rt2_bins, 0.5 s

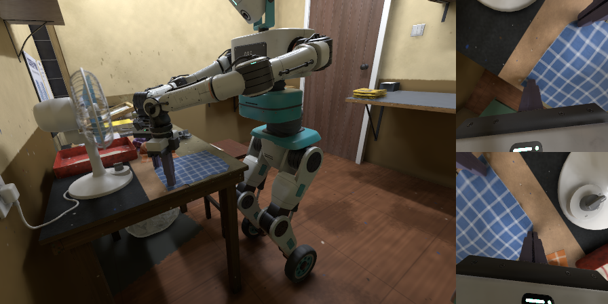R 549 -108 768, 0 -1 -100, 71 -71 0, 2. L 550 78 770, -1 0 -100, -71 -71 0, 0. Base. Camera 714 744 1134, -47 -79 -38, -84 53 -6

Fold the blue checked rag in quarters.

0 128 128 140 128 128 128 249 127 128 139 128 128 128 250 128 128 128
